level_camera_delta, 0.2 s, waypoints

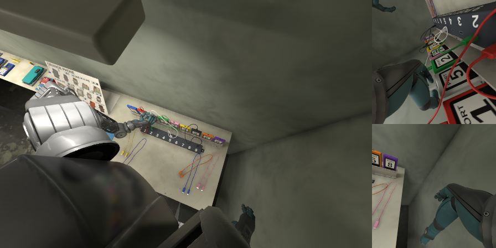R 231 714 -212, -1 100 -1, 80 1 60, 96, tips 15 -12 123, 21 106 124, 4 106 125, -13 107 122. L -227 806 344, 42 13 90, -91 5 41, 11, tips 17 -29 106, 17 -66 108, 7 -44 74, -10 -40 66. Base. Camera 972, 0 95 31, 100 0 0

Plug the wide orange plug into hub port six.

R500500500 L495498484499505501499t500500500i500500500m500500500r500500500 B500500500
